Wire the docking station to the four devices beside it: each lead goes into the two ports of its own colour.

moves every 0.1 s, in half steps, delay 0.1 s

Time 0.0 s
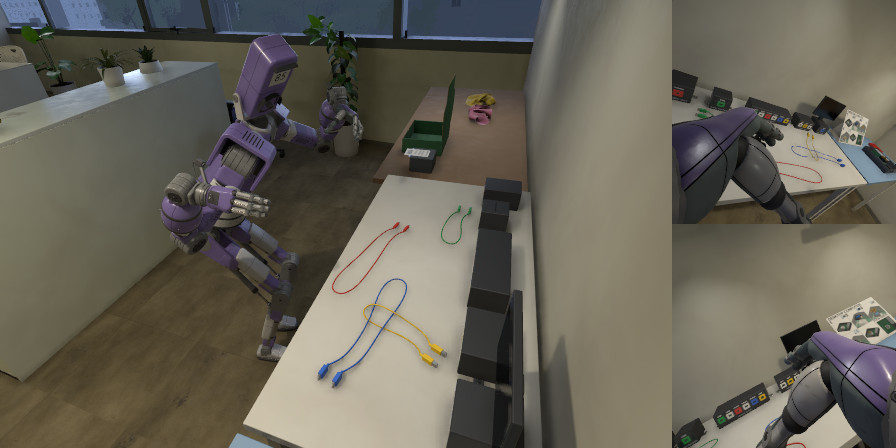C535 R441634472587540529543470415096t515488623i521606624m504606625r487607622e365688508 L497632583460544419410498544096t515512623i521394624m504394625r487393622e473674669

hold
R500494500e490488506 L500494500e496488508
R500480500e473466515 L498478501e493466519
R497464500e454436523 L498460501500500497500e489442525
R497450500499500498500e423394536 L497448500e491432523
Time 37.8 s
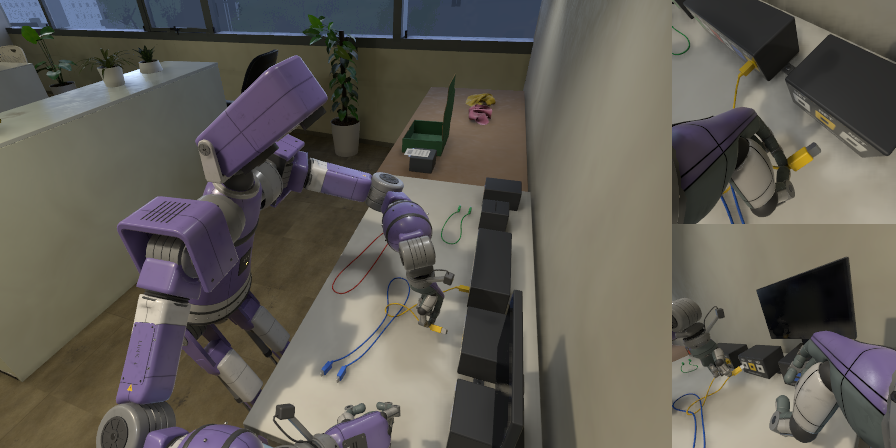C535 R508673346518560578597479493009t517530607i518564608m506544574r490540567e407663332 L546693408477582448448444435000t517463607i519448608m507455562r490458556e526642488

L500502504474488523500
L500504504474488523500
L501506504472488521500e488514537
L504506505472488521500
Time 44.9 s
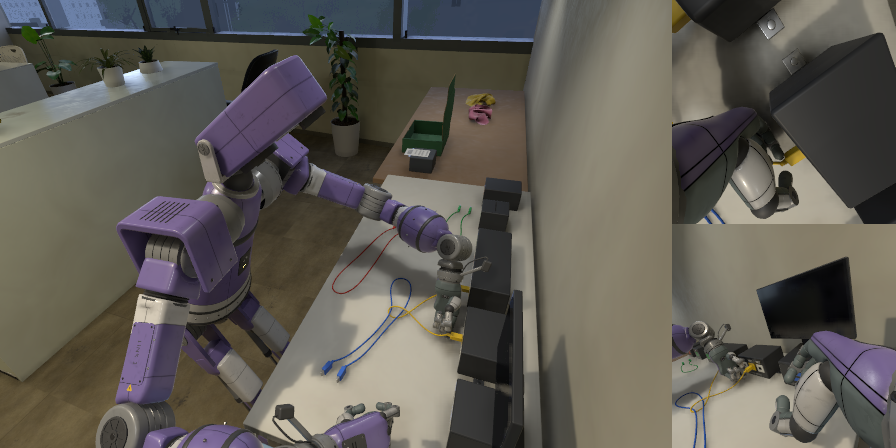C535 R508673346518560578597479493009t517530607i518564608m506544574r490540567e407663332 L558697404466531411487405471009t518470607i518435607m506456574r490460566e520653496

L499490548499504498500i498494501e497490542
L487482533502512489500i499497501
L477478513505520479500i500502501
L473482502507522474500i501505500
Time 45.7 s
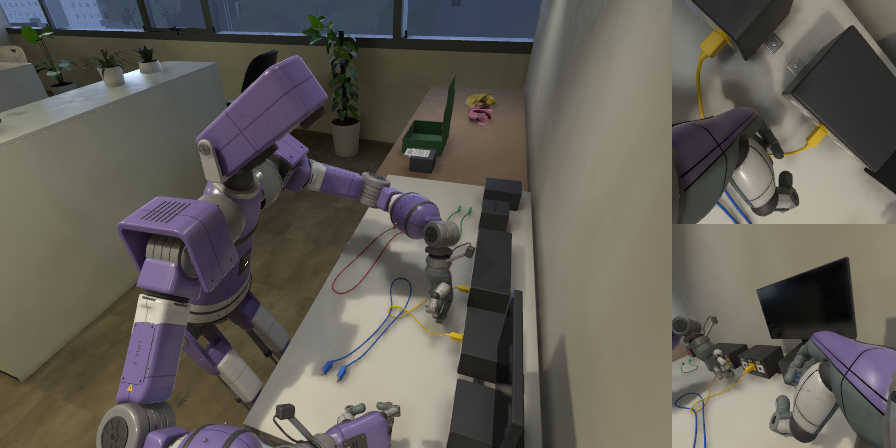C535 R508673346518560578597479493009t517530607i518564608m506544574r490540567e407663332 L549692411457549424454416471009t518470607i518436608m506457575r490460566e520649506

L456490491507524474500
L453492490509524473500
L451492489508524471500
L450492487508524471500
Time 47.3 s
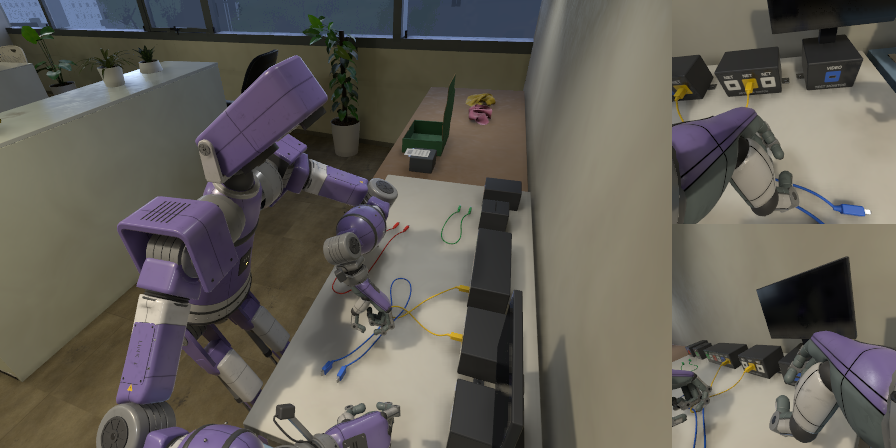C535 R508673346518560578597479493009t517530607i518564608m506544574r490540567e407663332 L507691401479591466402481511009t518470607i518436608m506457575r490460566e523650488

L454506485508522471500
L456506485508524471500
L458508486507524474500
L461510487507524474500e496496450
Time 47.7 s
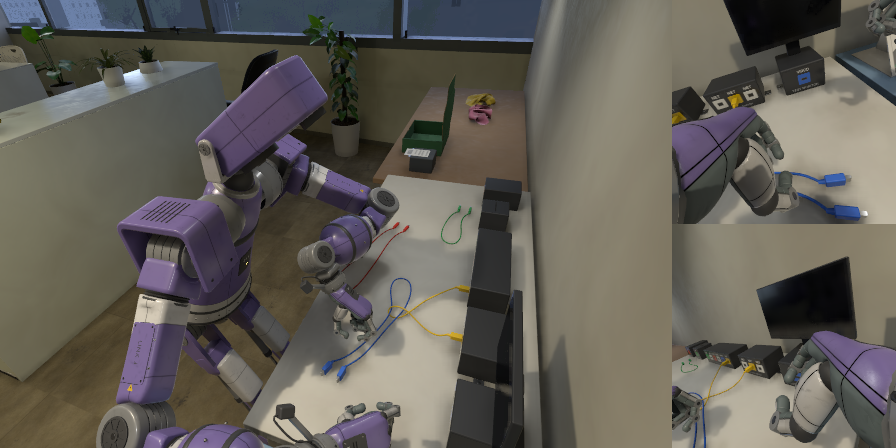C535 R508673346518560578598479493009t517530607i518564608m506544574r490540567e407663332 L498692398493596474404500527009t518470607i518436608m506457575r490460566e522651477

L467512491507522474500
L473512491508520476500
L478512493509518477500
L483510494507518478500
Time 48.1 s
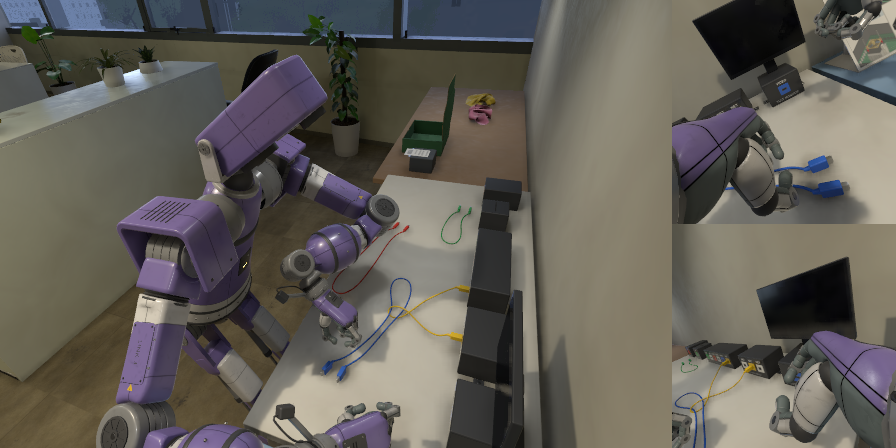C535 R508673346518560578598479493009t517530607i518564608m506544574r490540567e407663332 L492695396509598480412517544009t518470607i518436608m506457575r490460566e521650468

L486512497506516483500
L489516498505514485500
L493514498502510489500
hold
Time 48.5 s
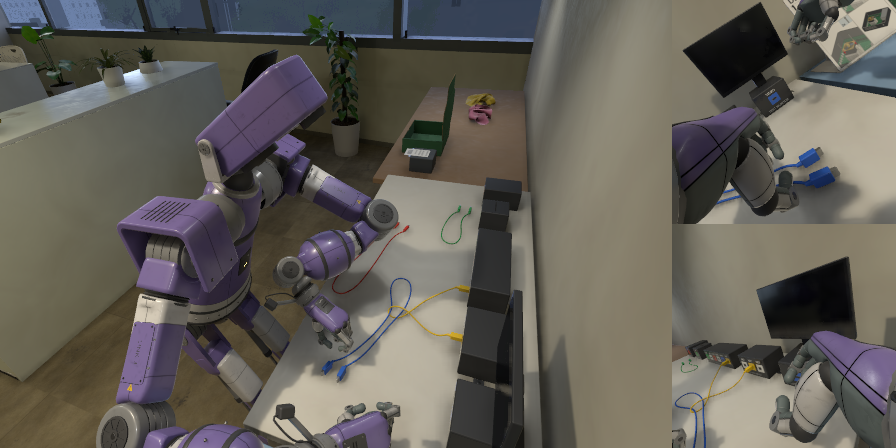C535 R508673346518560578597479493009t517530607i518564608m506544574r490540567e407663332 L490697395518597482419525553009t518470607i518436608m506457575r490460566e520650464

hold
hold
L493524494501498502500e491510488
L489548489501496502500e483522483
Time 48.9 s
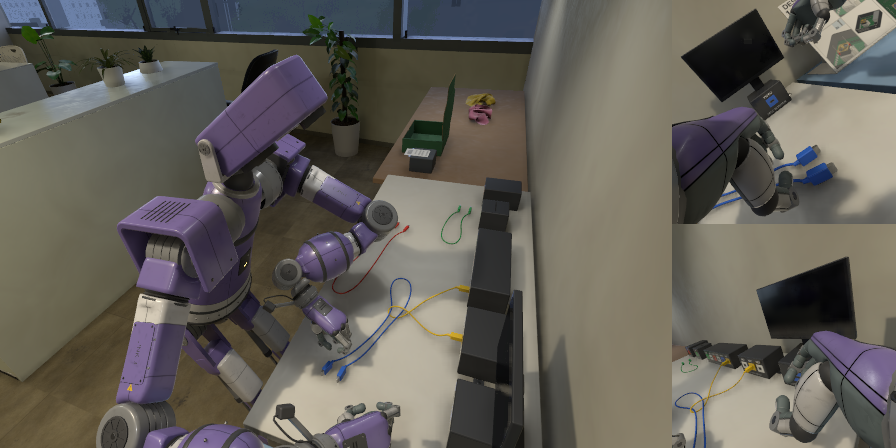C535 R508673346518560578597479493009t517530607i518564608m506544574r490540567e407663332 L490698395519596481419526553009t518470607i518436608m506457575r490460566e520651463

L490546491
L497532497500498500500
L500514500
hold
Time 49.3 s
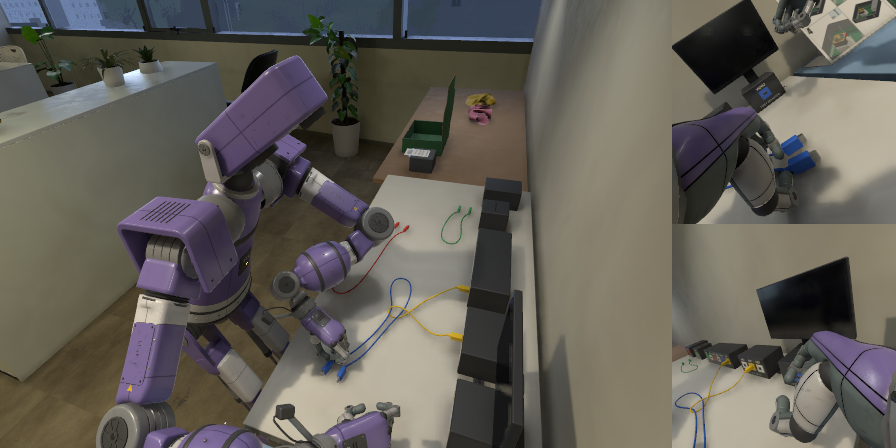C535 R508673346518560578597479493009t517530607i518564608m506544574r490540567e407663332 L488706394519597482418525552009t518470607i518436608m506457575r490460566e517655462

hold
L498500501i500503500
Lt500498500i501505500
Lt500497500i501505500
Lt500496500i501505500
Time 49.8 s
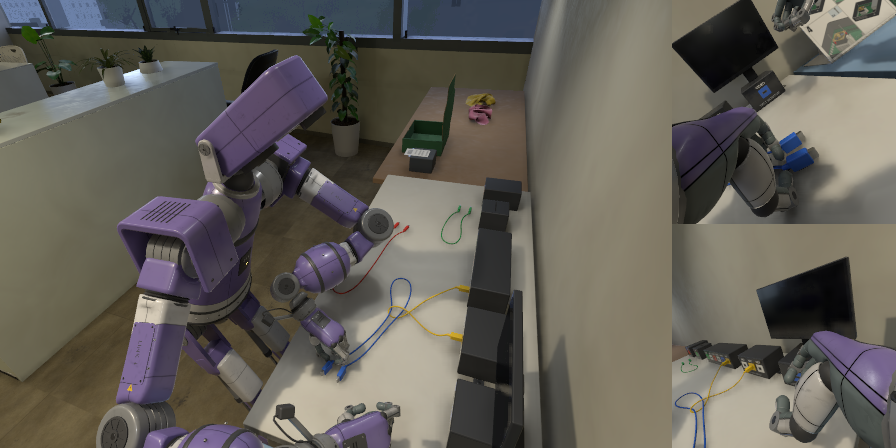C535 R508673346518560578597479493009t517530607i518564608m506544574r490540567e407663332 L488707394519597482418525552006t518469607i518439608m506457575r490460566e517655462

Li500505500
Lt500497500i500505500
Lt500497500i500505500
Li501505500
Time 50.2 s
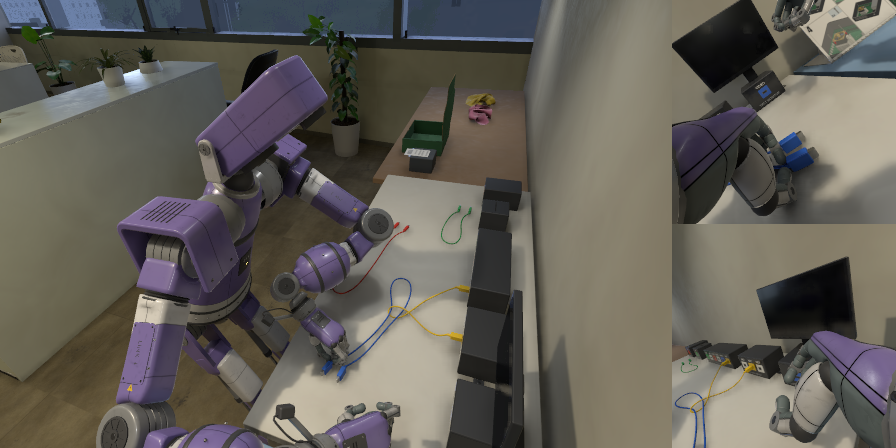C535 R508673346518560578597479493009t517530607i518564608m506544574r490540567e407663332 L488707394519597482418525552000t518464607i519446608m506457574r490460566e517655462

Lt500497499
Lt500500499i500502499
L498496501t501492495i502508494m500500498r500500498
L500480500t502485490i503514489m500500497r500500497
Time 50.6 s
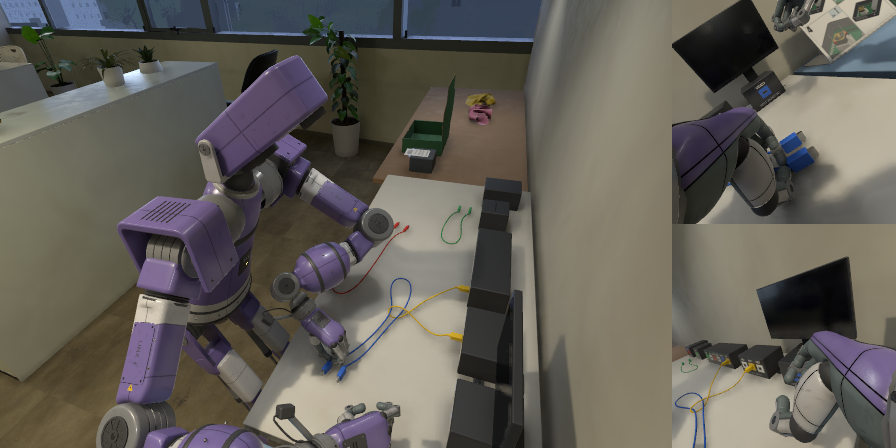C535 R508673346518560578597479493009t517530607i518564608m506544574r490540567e407663332 L488706394519597482418525552000t518464607i521448609m506457574r490460565e517655462

L500458500t503482488i502517486m500500497r500500497
L500430500t504480487i500516488m500500497r500500497e513470489
L500420500i503518488m500500497r500500497e514464486
L500446500i504518487m500500497r500500497
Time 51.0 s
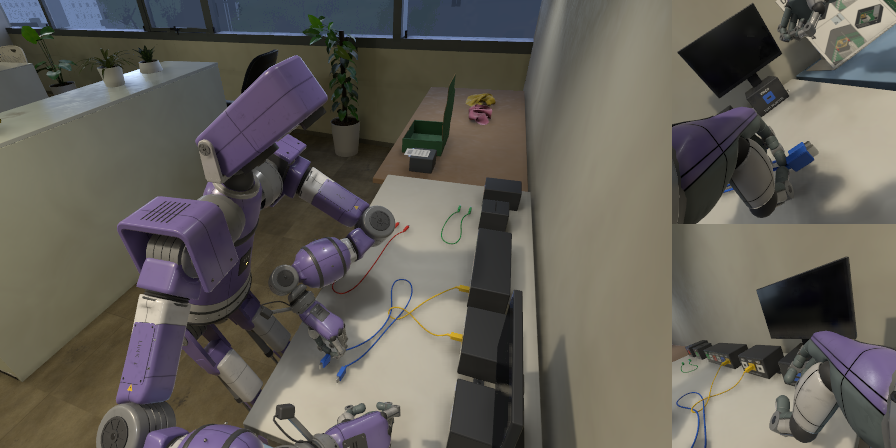C535 R508673346518560578597479493009t517530607i518564608m506544574r490540567e407663332 L488694394519597482418525552000t516463607i519448608m506457570r490460561e519650460

L500484500i504518486m500500497r500499497
hold
Lt504480487i504518485m500500497r500499497
B500501500
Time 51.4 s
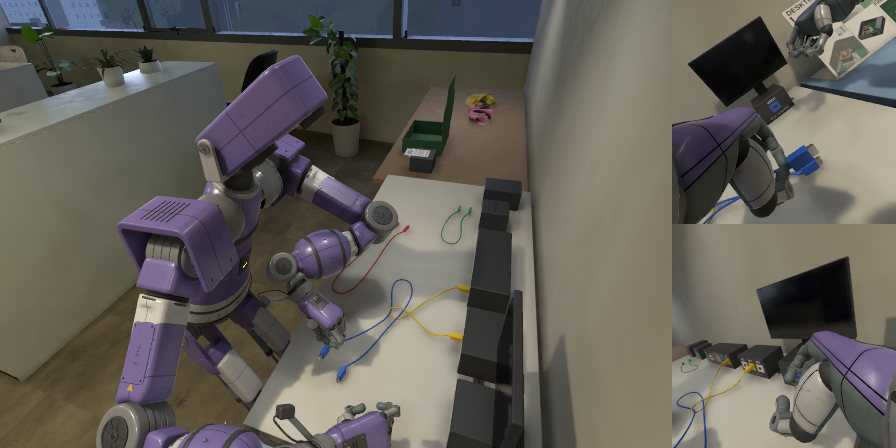C535 R508673346518560578597479493009t517530607i518564608m506544574r490540567e407663332 L488691394519597482418525552000t516463607i519449608m506457566r490458558e520649460

Lm500500497r500499498 B500507499
B501515498
B502522497
Lm500499499r500499500 B502524497
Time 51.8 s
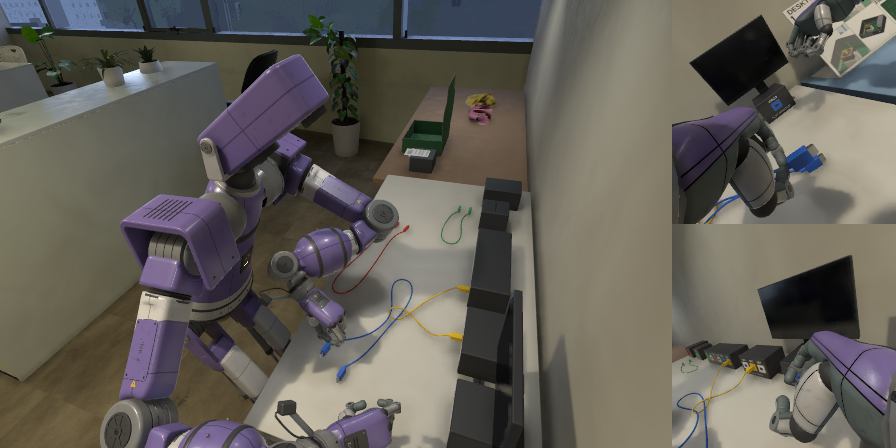C535 R509673350519560578597479493009t517530607i518564608m506544574r490540567e408663337 L490692398519597482418525552000t516463607i519449608m506457564r490458556e522649464

B502520498
B501510499
hold
hold
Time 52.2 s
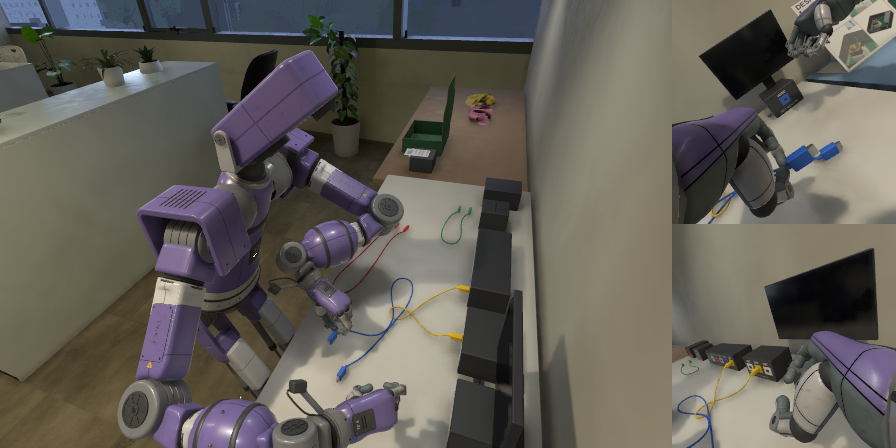C535 R512673355519560578597479493009t517530607i518564608m506544574r490540567e410663342 L492692403518597482419525552000t516463607i519449608m506456563r490457556e524649469

hold
hold
hold
hold
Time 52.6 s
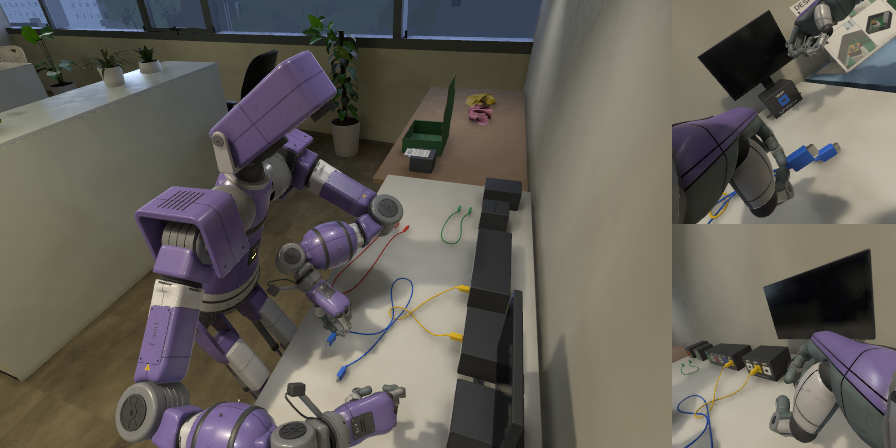C535 R512673355519560578597479493009t517530607i518564608m506544574r490540567e410663342 L492692403518597482419525552000t516463607i519449608m506456563r490457556e524649468

hold
L507494506498490511500
L515490511493482522500
L522490517492476529500
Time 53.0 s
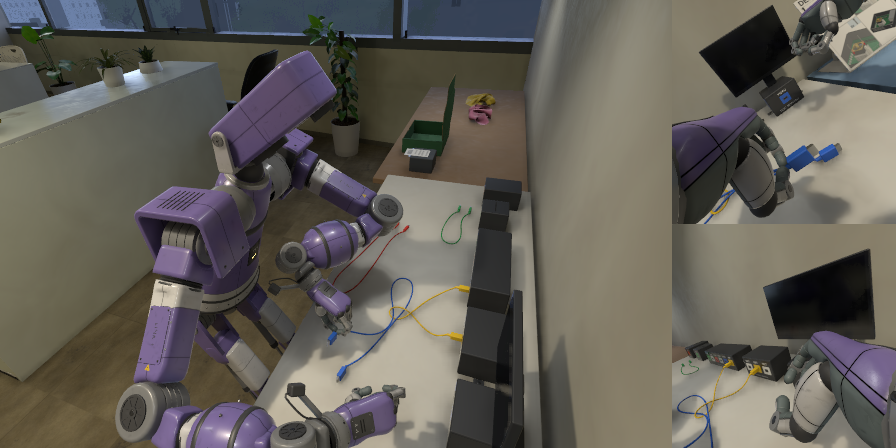C535 R511673355519560578597479493009t517530607i518564608m506544574r490540567e410663342 L493691404512597481414520547000t516463607i519449608m506456563r490457556e525650471

L527494520492476529500
L531496524492476529500
L534496527492476529500e509502567
L539498534492476529500e509498574
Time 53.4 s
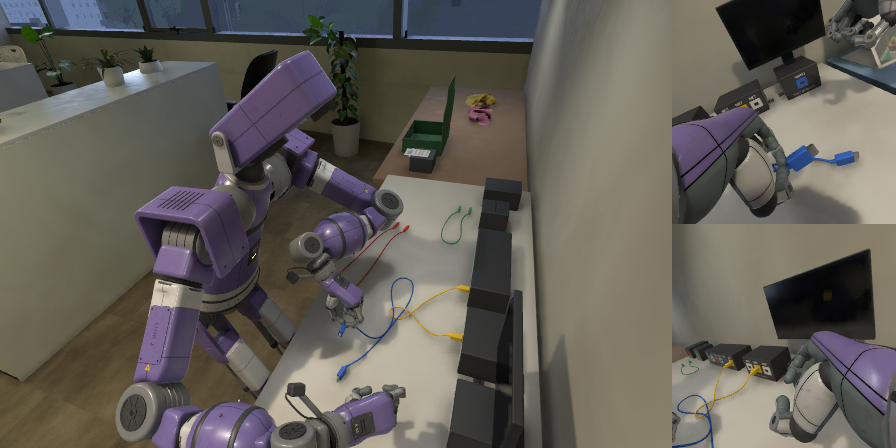C535 R511673355519560578597479493009t517530607i518564608m506544574r490540567e410663342 L500689409493597475404500528000t516463607i519449608m506456563r490457556e526652484

L544498535492476529500e505496580
L548500539492476529500e501496585
L553500542492476529500e497490591
L554504545492476529500e493488591
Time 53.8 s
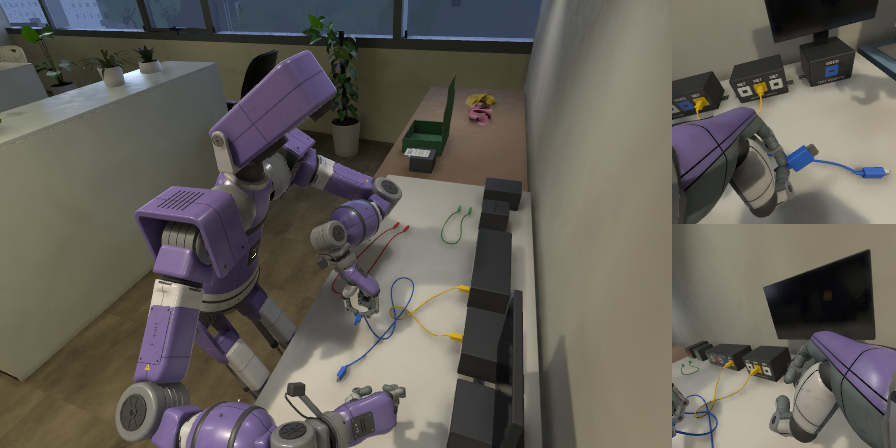C535 R511673355519560578597479492009t517530607i518564608m506544574r490540567e410663342 L508689416480593468402483513000t516463607i519449608m506456563r490457556e526651502

L556502545492476529500e489484588
L559504548493474531500e487480589
L560504550492476529500
L562506549492476529500
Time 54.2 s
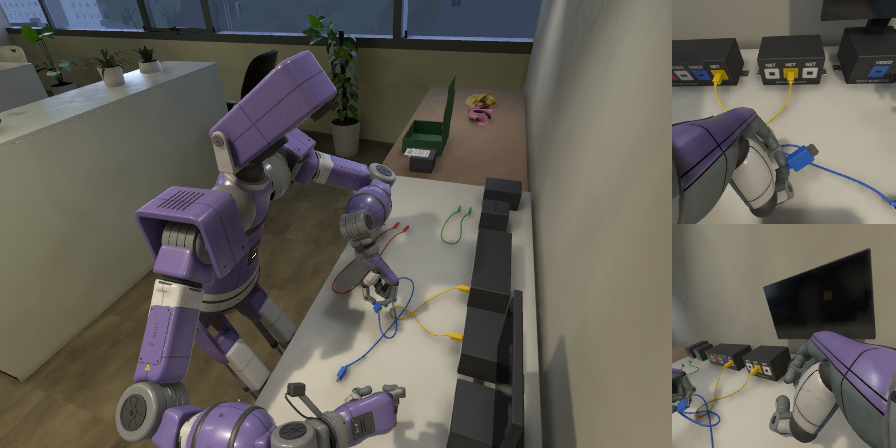C535 R511673355519560578597479493009t517530607i518564608m506544574r490540567e410663342 L521690427466584457408461496000t516463607i519449608m506456563r490457556e524647520

L562506549492476529500
L565506552492476529500
L563508551492476529500
L565510550492476529500
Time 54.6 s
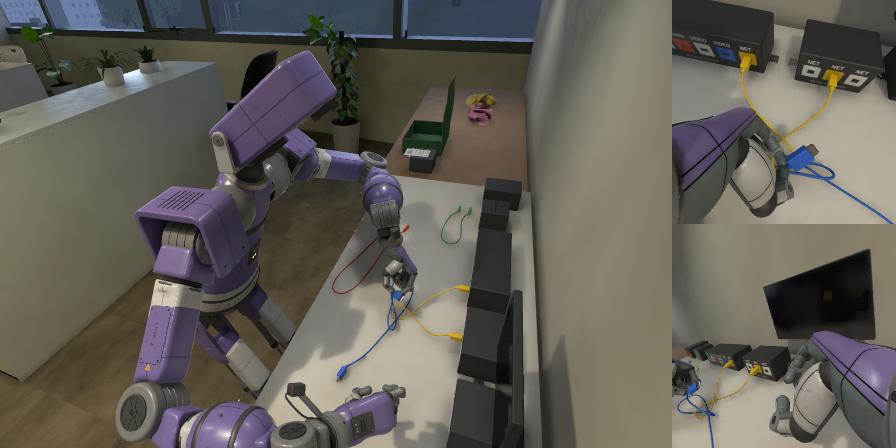C535 R511673355519560578597479493009t517530607i518564608m506544574r490540567e410663342 L534691437458572445421441484000t516463607i519449608m506456563r490457556e519643532

L564510548492476529500
L561510547492476529500
L563510546492476529500
L562510543492476529500e497490510
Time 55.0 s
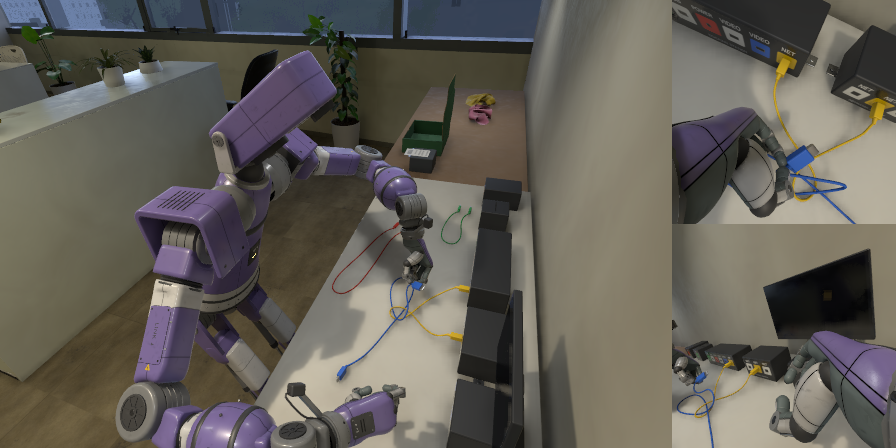C535 R511673355519560578597479493009t517530607i518564608m506544574r490540567e410663342 L545692445454561435436427477000t516463607i519449608m506456563r490457556e516641538

L559512541494476528500
L556512538494476528500
L552514535492476529500
L551514532492476529500
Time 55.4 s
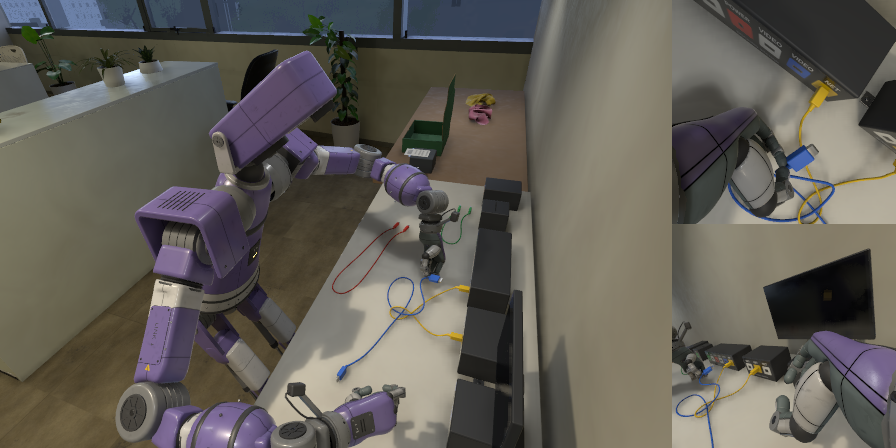C535 R511673355519560578597479493009t517530607i518564608m506544574r490540567e410663342 L557694453455547424458414472000t516463607i519449608m506456563r490457556e516641537

L547512527494476528500
L543512522494476528500
L541512518493476526500
L546516512493482522500
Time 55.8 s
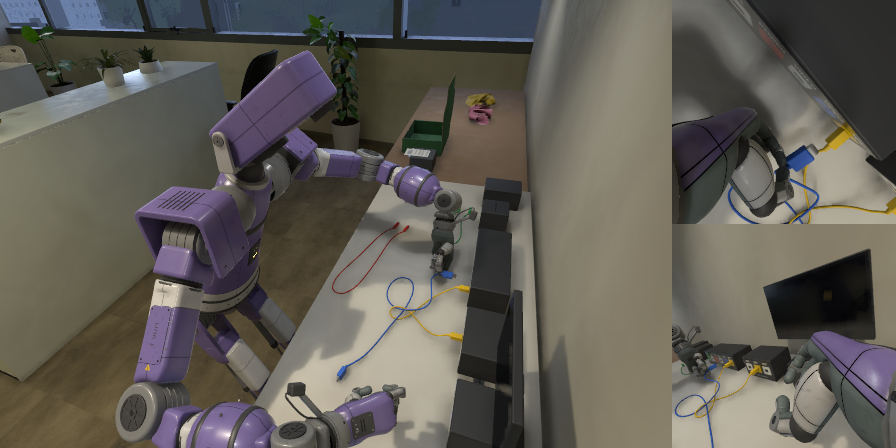C535 R511673355519560578597479493009t517530607i518564608m506544574r490540567e410663342 L567696457461534414482406471000t516463607i519449608m506456563r490457556e518643533

L545518506497488514500
L530512501
hold
hold
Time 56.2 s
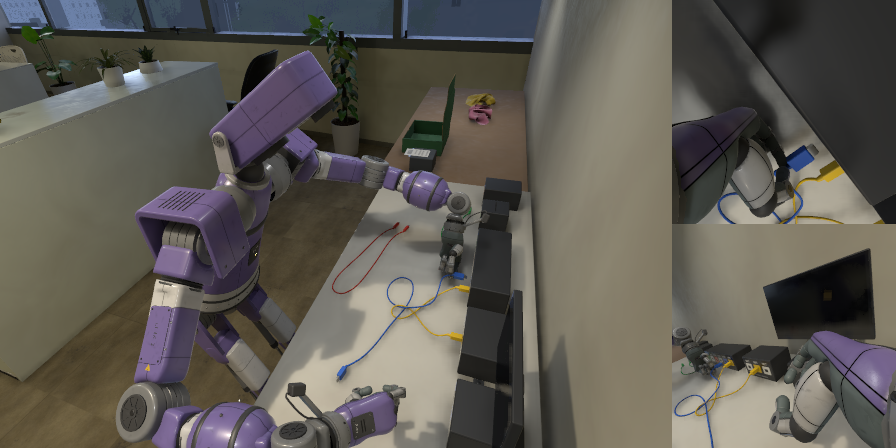C535 R512673355519560578597479493009t517530607i518564608m506544574r490540567e410663342 L573698458463530412489405472000t516463607i519449608m506456563r490457556e521645527

hold
L506502500505500496500
L514502497509502495500
L519500493
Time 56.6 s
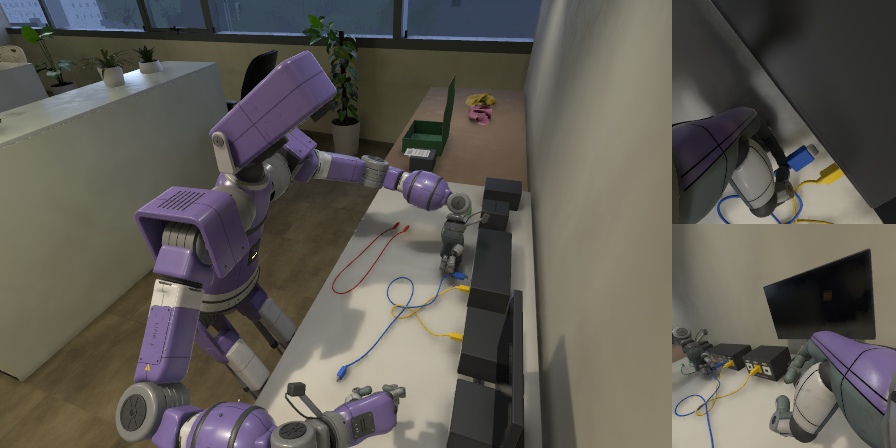C535 R511673355519560578597479493009t517530607i518564608m506544574r490540567e410663342 L574699458463533413487406469000t516463607i519449609m506456563r490457556e522645526

L519500493504500499500
hold
L506500498
hold
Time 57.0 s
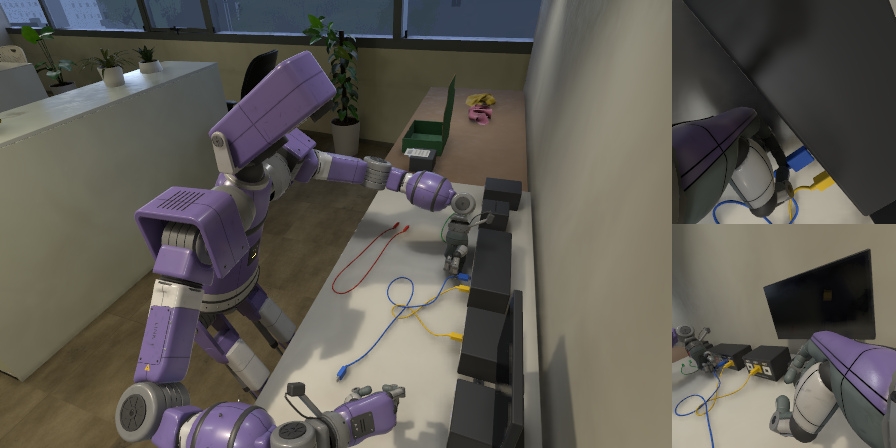C535 R511673355519560578597479493009t517530607i518564608m506544574r490540567e410663342 L576699457463535414487406468000t516463607i519449609m506456563r490457556e523644523

hold
L511496496499496498500
L517496493499494498500
L520496490499494498500
